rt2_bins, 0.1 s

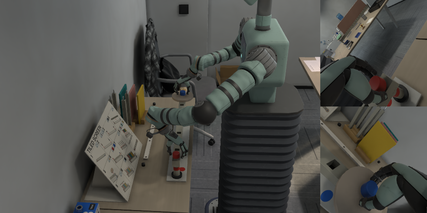R 365 -282 143, -1 -1 -100, 100 -1 -1, 43, tips 13 11 105, 18 67 105, 4 67 105. L 362 292 133, 1 0 -100, 96 -26 0, 43, tips 12 -12 104, 18 -67 105, 3 -67 105. Base. Camera 253 1640 1146, 11 -86 -49, -99 -10 -4

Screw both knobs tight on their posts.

0 127 129 128 129 128 169 118 128 128 128 128 128 128 128 128 128 128 128 128 128 129 169 120 128 128 128 128 128 128 128 128 128 128 128 128
